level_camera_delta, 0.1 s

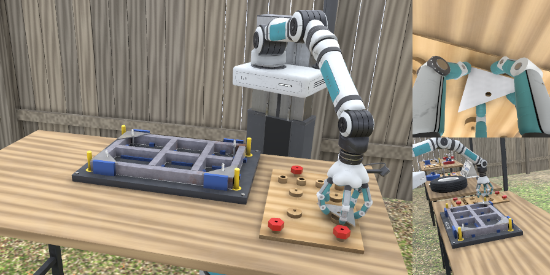R 391 582 989, 0 100 0, -79 0 -62, 73, tips 0 -37 146, 35 -11 147, 29 44 145, -26 36 146, -70 -23 147. Base. Camera 597, 1 35 94, 100 -2 0

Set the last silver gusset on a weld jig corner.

R497481505500500500485t500506498i493504498m499493499r503496499l500500500 B500500500
